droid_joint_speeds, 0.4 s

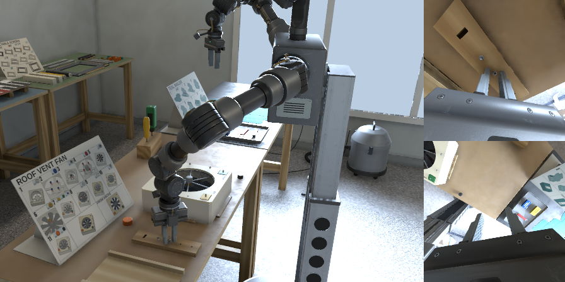R joints 144 46 -125 129 -74 32 -51, 401 -324 456, 0 0 -100, 61 -79 0, 48. L joints 76 56 -123 94 -45 -10 -114, 419 452 30, 0 0 -100, -86 -51 0, 20. Torso joints 928. Base. Camera 120 1633 878, 13 -92 -38, -99 -15 3

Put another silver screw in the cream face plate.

[0.00, 0.00, 0.00, 0.00, 0.00, 0.00, 0.00, 0.56, 0.00, 0.00, 0.00, 0.00, 0.00, 0.01, 0.00, 1.00, 0.000, 0.000, 0.000, 0.000]
